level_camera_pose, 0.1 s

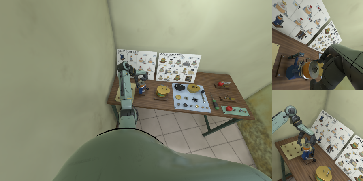R 55 696 603, 32 91 -25, 67 -3 74, 39, tips 19 15 141, 20 94 140, 8 52 90, -13 49 79. Camera 884, 0 80 60, 100 0 0
R514674401532591475567497574039t500500500i500500500m500500500r500500500

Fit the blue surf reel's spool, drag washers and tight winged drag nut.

R514674401532591475567497574040t499501499i499503502
